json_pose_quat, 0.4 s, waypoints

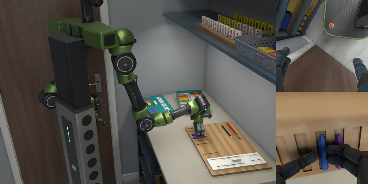R 478 -404 864, -7 -12 -99, -52 -84 14, 18, tips 0 -18 129, 12 17 131, -12 17 131. L 128 222 768, 21 0 -98, -98 0 -21, 126, tips 0 75 145, 12 -74 147, -12 -74 147. Base. Camera -773 -1372 1857, 58 71 -41, 76 -65 -4
{"right": {"position": [0.478, -0.404, 0.864], "rotation": [0.067, 0.959, -0.275, -0.019], "gripper": 0.018, "thumb": [0.000, -0.018, 0.129], "index": [0.012, 0.017, 0.131], "middle": [-0.012, 0.017, 0.131]}, "left": {"position": [0.128, 0.222, 0.768], "rotation": [0.075, -0.703, 0.703, -0.075], "gripper": 0.126, "thumb": [0.000, 0.075, 0.145], "index": [0.012, -0.074, 0.147], "middle": [-0.012, -0.074, 0.147]}, "base": [0.000, 0.000, 0.000]}

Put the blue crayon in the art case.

{"right": {"position": [0.477, -0.405, 0.859], "rotation": [0.067, 0.958, -0.279, -0.021], "gripper": 0.013, "thumb": [0.000, -0.015, 0.130], "index": [0.012, 0.013, 0.131], "middle": [-0.012, 0.013, 0.131]}, "left": {"rotation": [0.075, -0.703, 0.703, -0.076]}, "base": [0.000, 0.001, 0.000]}
